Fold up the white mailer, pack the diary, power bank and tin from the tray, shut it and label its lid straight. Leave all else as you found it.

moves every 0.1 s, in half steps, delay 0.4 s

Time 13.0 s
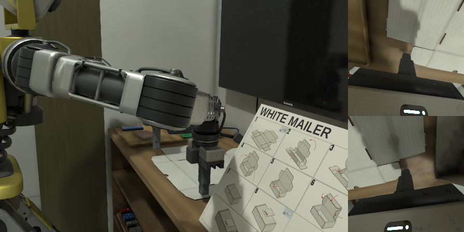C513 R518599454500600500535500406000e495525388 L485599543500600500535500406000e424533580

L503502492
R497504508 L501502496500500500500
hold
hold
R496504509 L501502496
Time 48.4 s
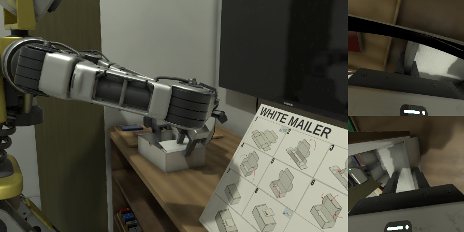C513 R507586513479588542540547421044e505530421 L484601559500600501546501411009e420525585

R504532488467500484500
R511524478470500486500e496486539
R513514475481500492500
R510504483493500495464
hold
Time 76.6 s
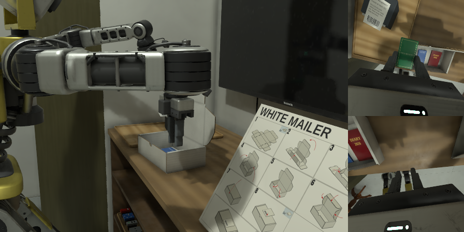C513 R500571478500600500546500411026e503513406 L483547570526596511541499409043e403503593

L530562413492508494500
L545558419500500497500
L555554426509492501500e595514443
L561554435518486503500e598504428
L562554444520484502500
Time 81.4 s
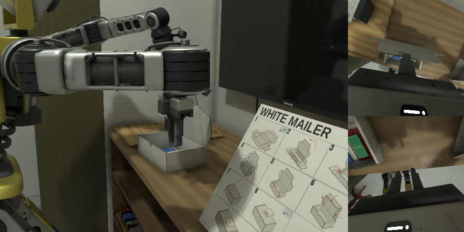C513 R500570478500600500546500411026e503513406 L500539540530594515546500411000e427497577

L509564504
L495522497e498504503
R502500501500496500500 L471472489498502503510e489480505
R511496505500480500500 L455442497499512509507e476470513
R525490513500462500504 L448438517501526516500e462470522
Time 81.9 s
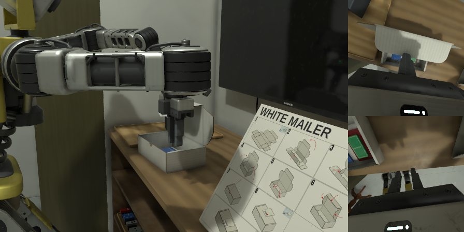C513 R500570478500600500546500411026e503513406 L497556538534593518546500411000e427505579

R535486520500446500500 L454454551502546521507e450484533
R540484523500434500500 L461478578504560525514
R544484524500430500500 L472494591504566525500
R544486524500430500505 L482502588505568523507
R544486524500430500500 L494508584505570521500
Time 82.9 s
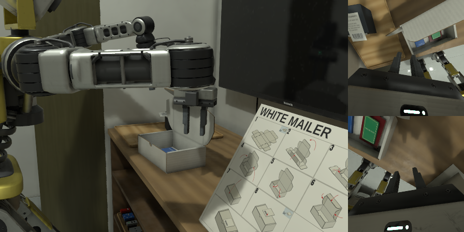C513 R516565486499600500597501478038e505512416 L482546564512599504468508405032e410503590

R549498545501464498500 L528544540503546507500e533512482
R535502537501486498503 L520544510500522503500
R521502525 L511528498
R511502513 L506514499503502500500
hold
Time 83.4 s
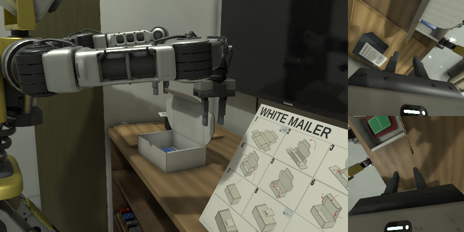C513 R530561497499600500593501537038e506510430 L490556584501600499418500443039e418508586

hold
R500500500
hold
R503500502 L503500500
R512500514 L518500498
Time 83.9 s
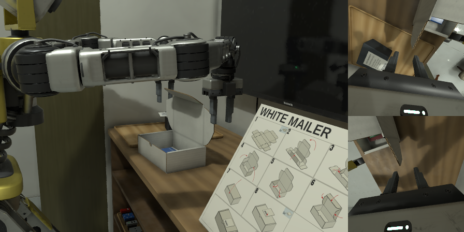C513 R534561501500600500592500540041e506511435 L492561584500600500415500448039e420510585

R520500524 L532502496
R511500525 L529502491
R499500519 L517500487
R493500513 L507498487
R494500508 L504500491
R495502507 L503500492498500499500
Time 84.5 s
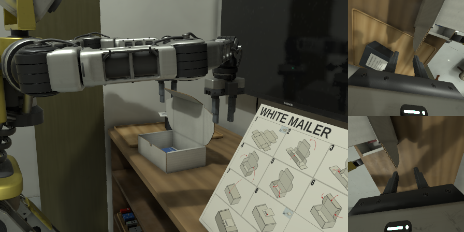C513 R537561505500600500592500540041e505511441 L496561583500600500415500448039e425510582

R491502506 L500502490
R485504504 L493502485
R479506502 L490504480
R473506500 L487506476
R467506501502500501500 L485506472
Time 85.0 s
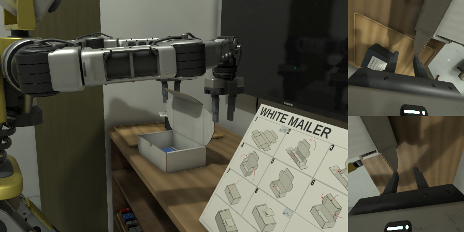C513 R537561506500600500592500540041e504511442 L497561582500600501415500448039e425510581

R464506506 L484506467
R462506512e500494493 L488506462
R462506515e500494497 L491504461e494496505
R464504516 L492502463e499494502
R464502519 L495500459e504496498
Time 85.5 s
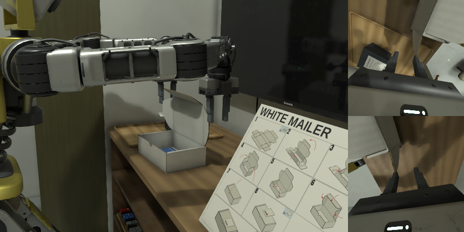C513 R531561505500600499592500540041e505511438 L493561578500600501415500448039e421511585

R465500522 L497500459
R469498527 L502498462
R473498525 L504498466
R480498515 L501500474
R488500506 L499500487
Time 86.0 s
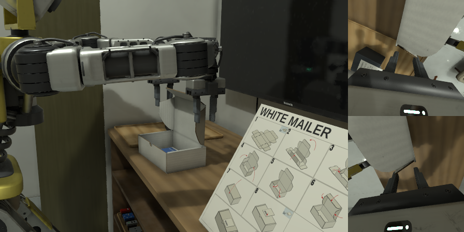C513 R521562509500600500592500540041e505511439 L490562567500600500415500448039e421510585

L500498490
hold
R494498505
hold
R490500503 L500500490
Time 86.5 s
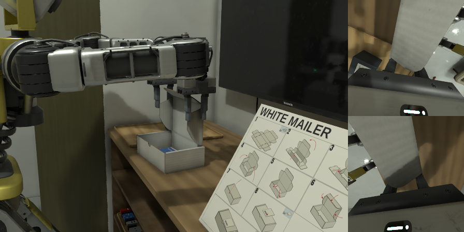C513 R516562512500600500592500539041e505511441 L491562562500600501415500447039e422510584

R469508492 L478508479
R445518478500498500500 L457518467500506500500
R435528473 L446528462
R440536477500498503500e504510471 L450536464
R445544480 L454544465e478512514
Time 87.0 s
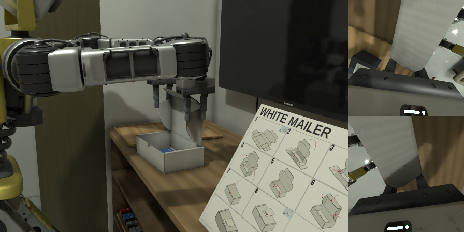C513 R514562511500600500592500538041e505511439 L488562560500600501416500446039e421510585

R450550481 L457552467
R456554486 L462556470
R464556489 L470556476
R470550493 L478550479
R475544497 L484544484
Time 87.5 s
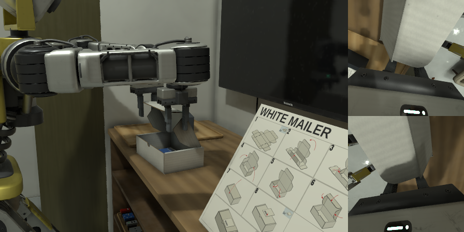C513 R499571503501600500593499538041e506514431 L474571553501600501415501447039e412513590

R483532500 L492532487
R490520500 L497520490
R499510494 L496510502
R507500487 L495500511
R518474488 L493468513
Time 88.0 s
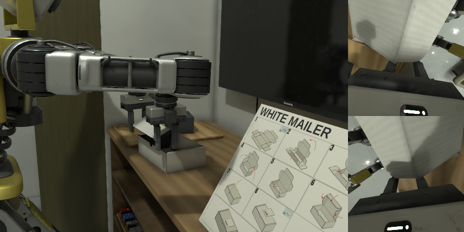C513 R493583500500600500593499537041e506520429 L468583550500600501415501447039e410519591

R529450494 L496432512
R545446505503498500500 L497410510500500500500e490452503
R563458515507496500503 L497402510
R575478526510496503500 L497400510
R580494535513496502500e501500513 L501402508500500500505
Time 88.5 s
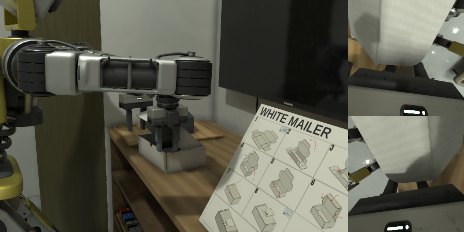C513 R496578498500600500592500539041e506518427 L467576552500600500414500449039e407516593

R581502538514496500500 L518414496502502497500
R581502538514496500505 L538430478506504492509
R581504541514494500500 L561458460509508484500
R574506548514494500500 L576482446511508481503
R549512562512496501500 L573500432508506486500
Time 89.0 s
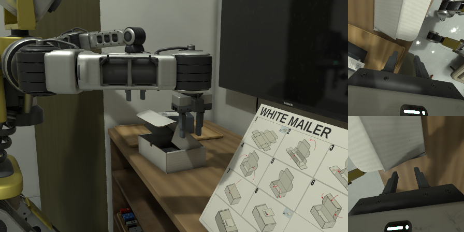C513 R516572506498599510591497542044e506516429 L468550553502600501414502449044e407504592

R521518577508498499500 L566506422504504491500e567486447
R493522581 L554512418502502494500
R477524577 L545512417
R475520563 L536512430
R480514545e482500539 L524508449
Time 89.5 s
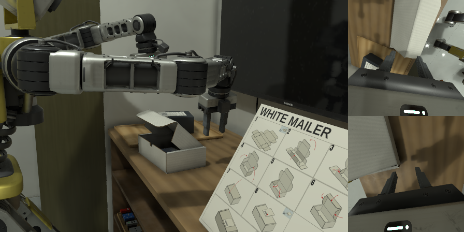C513 R532575521496598521589494545049e504520444 L486545537514599508412516455055e424499580

R489506522 L513504472
R497500508
hold
R500500500
R500502500 L499504502
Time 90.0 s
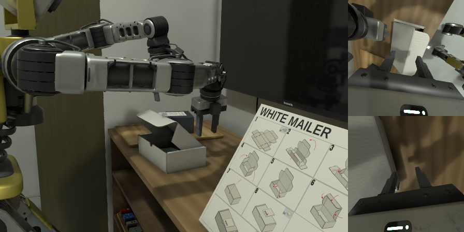C513 R527579535496598521589493545049e499522458 L494547521515598508412517455055e436499568

R502514501 L492520497
R500528503500498500500 L486536492500498500500
R497534500 L489546495
R494532498 L495550497
R492528497 L498548499
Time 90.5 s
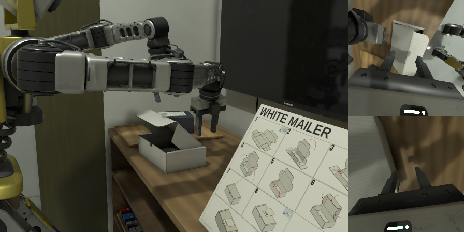C513 R527580535497598522589493545049e499523458 L494549520516598508412518455055e436500568

R492522497 L500542500
R497510498 L503544502e503516500
L509550504
R500500500 L514546508
L517538510
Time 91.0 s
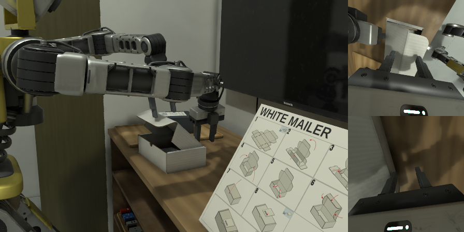C513 R526588535497598521588493546049e499527458 L492561519516598508413518454055e436507570

L514532508
L509532504
L502528501
L497522500
L494522498500500500497
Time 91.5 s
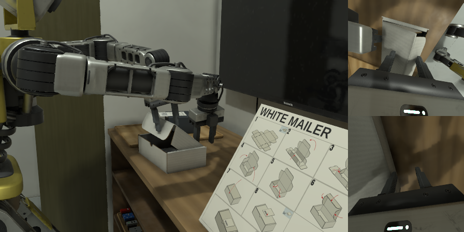C513 R526588535497598522588493546049e499527457 L495572521515599508413517454055e437512569

L494524498500500500509
L492526497
L492526497500498503516
L486522495498500506500
L481520492496500509512
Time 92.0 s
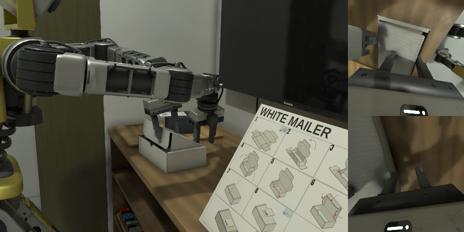C513 R526588535497598522588493546049e499527458 L494578520516598508413518455055e437515569

L480520490495500511500
L484520491496500509500
L489522495494500508500
L492522497495500507500e502508497
L496514499
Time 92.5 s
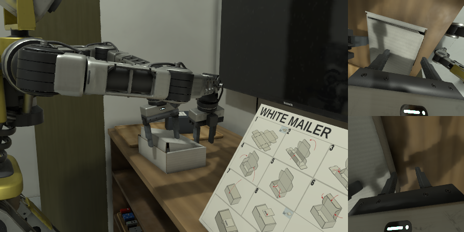C513 R526589535497598521588493546049e499527458 L491583519512599506412514454084e438518569

hold
hold
R511474498 L498478499
R519446494500500500492 L500450503496498502497
R514426473498500496500e517458473 L514434518483486496500
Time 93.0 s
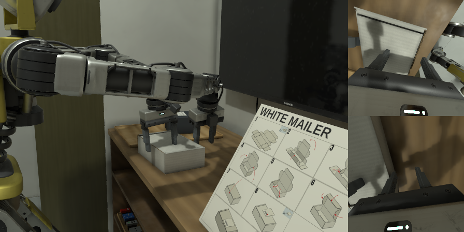C513 R526588535497598522588493546049e499527458 L490587518509599504412510454084e438519569

R501424447493500493474e526450443 L529436535470474491496
R484442422487502488500 L541454549460464486500
R466466410483502483485 L546472555453460483495
R467480420483502483500 L544474559451458482500
R474486440485502487500 L538470557452456481493
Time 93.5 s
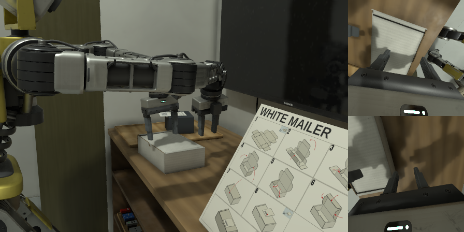C513 R528574529500598519588491546015e502519451 L493574522512599493417506444077e433516574

R484494467 L528464554452456481500e433524543
R494500488 L519458553452456481493e430522539
L510456551454456479500e426524535
L503460554454456479493e425528530
L499470560455456480500e421528525
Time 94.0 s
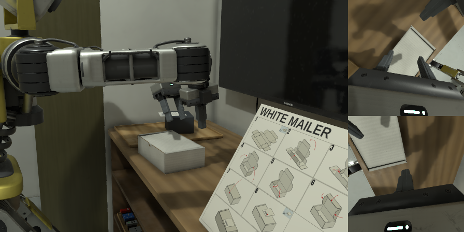C513 R521568511513599507588485546000e506512435 L504565538538584461446486417065e417524587

L498486568455456480494e424532517
L498502575455456480500e426534511
L497516579455454480494e433536504
L496526585455454480500e438542497
L491532592455454480494
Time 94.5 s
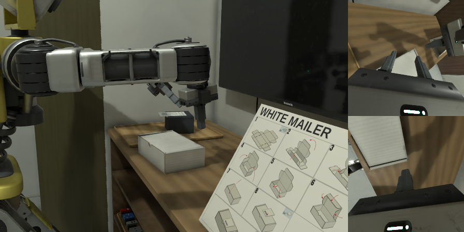C513 R521568511512599507588486546000e506512435 L505556554571553454478455414045e396531595

L485534597456454483500
L476532599454456485496
L463526596455458487500
L450520594455460490496
L438508586457466491500
